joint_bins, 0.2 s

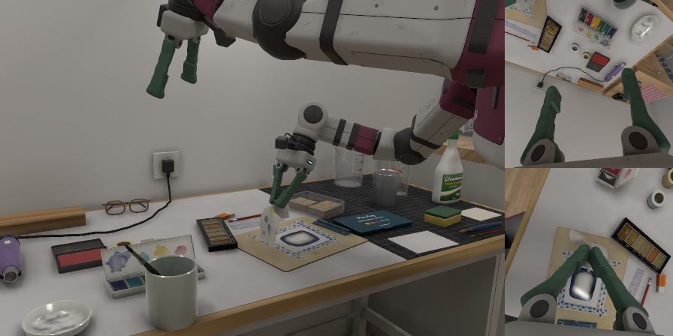R joints 17 44 87 -113 86 -49, 458 -275 874, 27 41 -87, 81 -58 -1, 1. L joints 92 3 38 -157 101 -156, 603 -49 1141, 33 -21 -92, 9 98 -18, 100. Torso joints 750. Camera 258 682 1169, 26 -94 -22, -96 -27 2

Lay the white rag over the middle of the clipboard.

124 144 116 146 122 111 13 128 128 128 128 128 128 255 128
